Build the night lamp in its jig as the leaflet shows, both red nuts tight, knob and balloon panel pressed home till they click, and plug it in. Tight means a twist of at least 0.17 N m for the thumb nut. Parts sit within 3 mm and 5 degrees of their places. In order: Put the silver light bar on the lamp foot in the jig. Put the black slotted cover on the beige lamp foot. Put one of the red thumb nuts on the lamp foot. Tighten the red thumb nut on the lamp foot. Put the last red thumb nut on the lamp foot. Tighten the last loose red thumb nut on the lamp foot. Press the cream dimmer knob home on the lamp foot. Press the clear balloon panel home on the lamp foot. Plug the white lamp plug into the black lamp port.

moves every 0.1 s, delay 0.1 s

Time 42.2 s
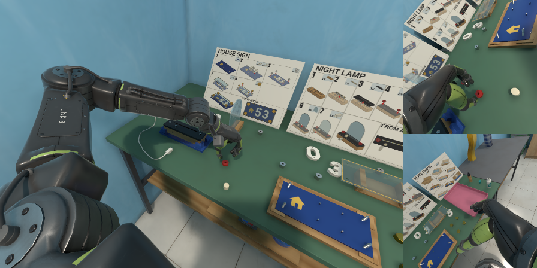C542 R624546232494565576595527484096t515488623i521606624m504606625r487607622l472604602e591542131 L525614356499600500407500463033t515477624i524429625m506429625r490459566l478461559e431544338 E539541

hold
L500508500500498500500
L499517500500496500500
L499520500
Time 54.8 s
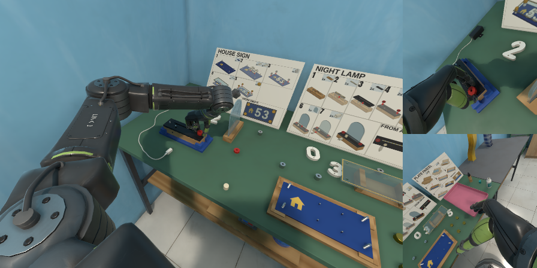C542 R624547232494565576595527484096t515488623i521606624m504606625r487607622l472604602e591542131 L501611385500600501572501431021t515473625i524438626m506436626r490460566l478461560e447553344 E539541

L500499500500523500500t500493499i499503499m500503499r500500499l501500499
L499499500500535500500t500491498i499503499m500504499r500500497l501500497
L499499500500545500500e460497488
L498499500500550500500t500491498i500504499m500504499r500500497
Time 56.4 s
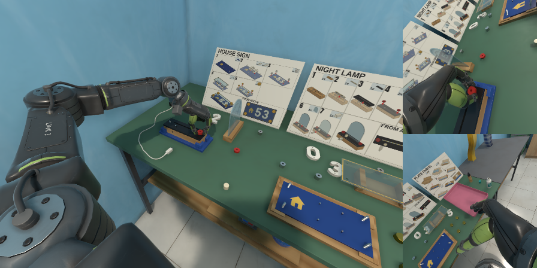C542 R624546232494565576595527484096t515488623i521606624m504606625r487607622l472604602e591542131 L501611384499600502401500486016t517470624i524440626m506438625r490458556l478459551e422553334 E539541

L500500502499550500500
L501500502499549500500
L501500502500541500500
L501499501500530500500t498492498i499505498m500505498
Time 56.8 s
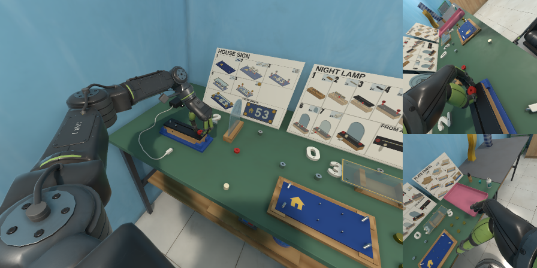C542 R624547232494565576595527484096t515488623i521606624m504606625r487607622l472604602e591542131 L501612384500600501416499555016t516469624i524440626m506437625r490458556l478458551e439559341 E539541

L501499501500517501500t499498500i500501500m500501500
Lt500502500i500498500m500498500
L501500501500500500500t500503500i500496500m500496500
Lt499506500i500491500m500493500r500500501l500500501
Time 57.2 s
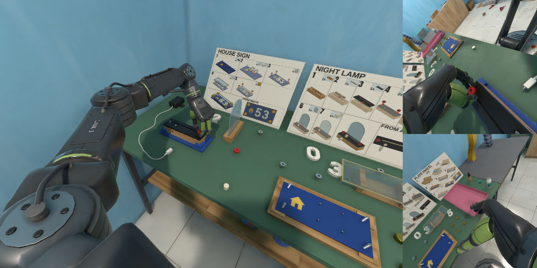C542 R624547232494565576595527484096t515488623i521606624m504606625r487607622l472604602e591542131 L501611384500600501436499576018t517471625i524439626m506437625r490458556l478458551e448559344 E539541

Lt499509500i500489499m500492500r500500503l500501504
Lt499506500i499491499r500501504l500501503
Lt499503500i499496500r500502507l501502505
L500499499500496500500i499500500l500500503e496495501
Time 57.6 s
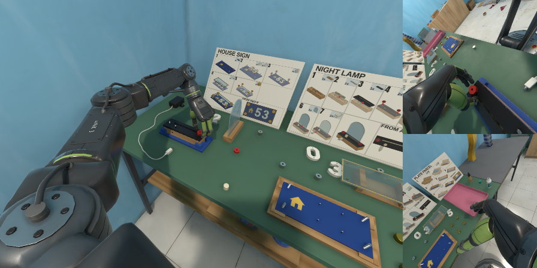C542 R624547232494565576595527484096t515488623i521606624m504606625r487607622l472604602e591542131 L501612384500600501435499576035t516478624i524428625m506429625r490458559l478459554e448559344 E539541

L500499499500485500500r500500504l500500503
L499498500500471500500r500500502l500500502
L498498500500459500500r500500502
L498498500500453500500
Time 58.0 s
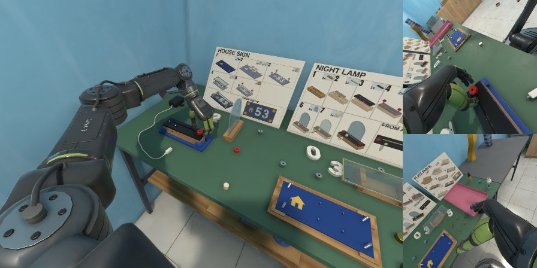C542 R624546232494565576595527484096t515488623i521606624m504606625r487607622l472604602e591542131 L501611384499600501419499559036t515479624i523427625m506428625r490459564l478460557e441557342 E539541

L499498500500452499500l501500501
L500499499500453499500
L501499499500458499500e474492485
L501498500500463499500l500501501
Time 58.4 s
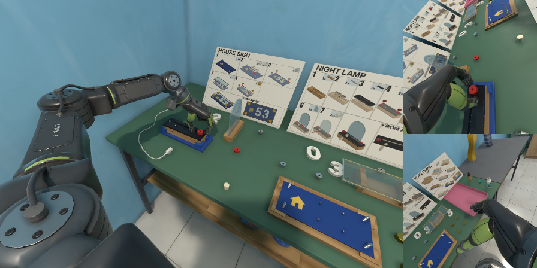C542 R624546232494565576595527485096t515488623i521606624m504606625r487607622l472604602e592542131 L501611385499600501400499491036t515479624i523427625m506428625r490460566l479460558e423556334 E539541

L501499500500464499500
L500501499500465499500
L500500499500465500500
L501500500500463500500
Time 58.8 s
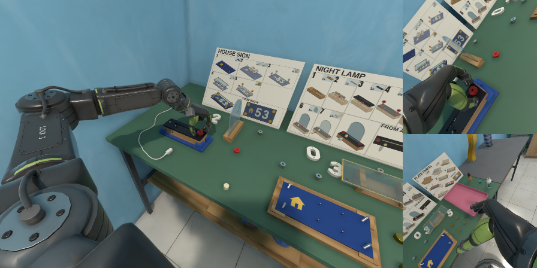C542 R624547232494565576595527484096t515488623i521606624m504606625r487607622l472604602e591542131 L501611384500600501420500440036t515479624i523427625m506428625r490460566l479461559e418554330 E539541

L501499501500459500500
L501500501500456500500
L500500501500453500500
L500500501500450500500
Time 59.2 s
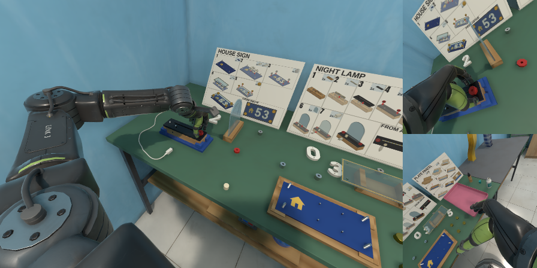C542 R624547232494565576595527484096t515488623i521606624m504606625r487607622l472604602e591542131 L501611384500600501469501405036t515479624i523427625m506428625r490460566l479461559e422555333 E539541

L501500501500448500500
L501501500499449500500t500497500i501503500m501503500e544501518
L500501499499456501500t500495499i500501500m500502500
L499499500499466501500t500498500i500502500m500502500
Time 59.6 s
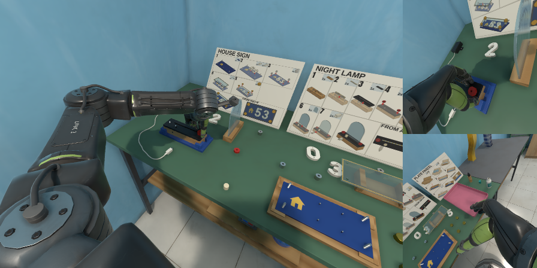C542 R624547232494565576595527484096t515488623i521606624m504606625r487607622l472604602e591542131 L501611385501600501543501410035t515478624i523428625m506428625r490460566l479461559e437557341 E539541

L500500500499480501500t500495499i500501500m500502499
Lt500501500m500501500
hold
L499499499
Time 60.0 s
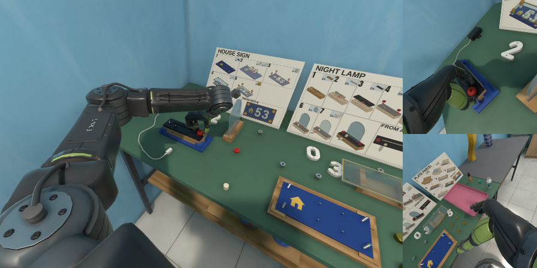C542 R624547232494565576595527484096t515488623i521606624m504606625r487607622l472604602e591542131 L501611385500600501570501429029t515474624i524430625m506431625r490460566l479461559e446558343 E539541

L499499499500499500500
L499500500500496500500
L500500500500492500500t500497500i500504500m500504500
L500500500499488500500m500505500
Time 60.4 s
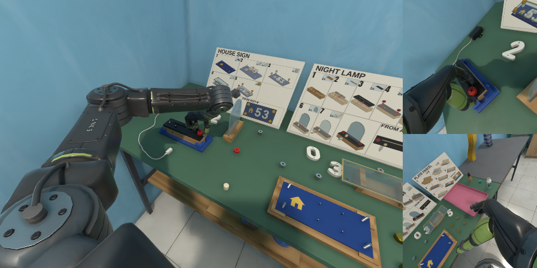C542 R624547232494565576595527484096t515488623i521606624m504606625r487607622l472604602e591542131 L501611385500600501572501430031t515476624i524430625m506431625r490460566l479461559e446558344 E539541

L500500500499486500500t500496500i500504500
L499500499500490500500t500497500i500504500m500505500e509497502
L499500499500496500500t500497500i500504500m500505500
Lt500497500i500504500m500505500
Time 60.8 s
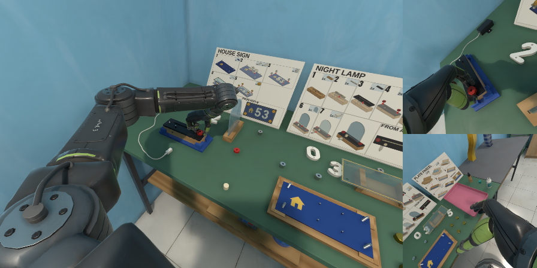C542 R624547232494565576595527484096t515488623i521606624m504606625r487607622l472604602e591542131 L501611384500600501583501444022t515472624i524435625m506436625r490460566l479461559e450558344 E539541

L500499500500501500500t500501500i500505500m501500500e499495500
Lt500497499i500501499m500502499e502494501
L500500500500501500500t500491498i499503499m500504498r500500498l500499498
L500500500500512500500t501485496i499505498m499507497r500500497l501500497
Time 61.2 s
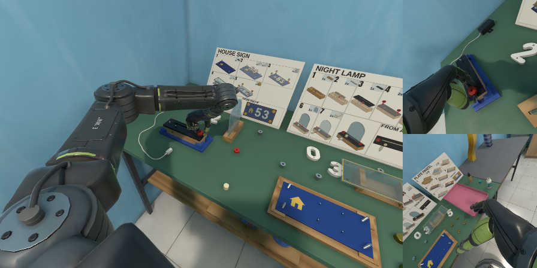C542 R624546232494565576595527484096t515488623i521606624m504606625r487607622l472604602e591542131 L501611384500600501583501444020t515472624i524438626m507438626r490460566l479461559e451556344 E539541

L500499500500526500500
L499499501500540500500i499507498m500507497r500500497l501499498
L499499501500550500500r500500497l501500498
L499498500500553499500l500500498
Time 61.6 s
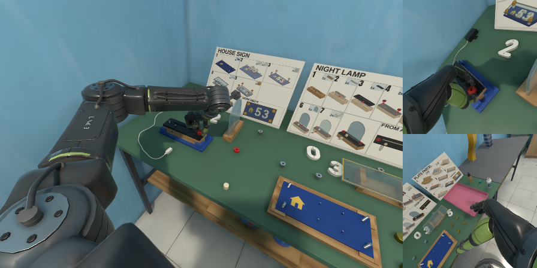C542 R624546232494565576595527485096t515488623i521606624m504606625r487607622l472604602e591542131 L501611384499600500557501418016t516470624i524438625m506439625r490460563l479461556e442555343 E539541

L500498500500554499500r500500497l500500498
L500498500501552499500
L500498500501549499500r500500497l500499498e469494483
L500498500500545499500
